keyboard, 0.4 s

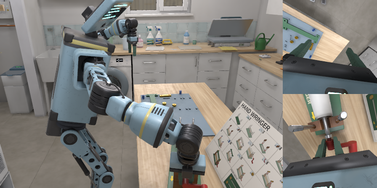R 147 588 613, 4 98 21, 98 0 -19, 23. L -73 354 1658, 0 100 0, -32 -1 95, 110. Base. Camera 689, -1 38 92, 100 1 0

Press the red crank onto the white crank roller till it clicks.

R> d1 f1 w5 x23
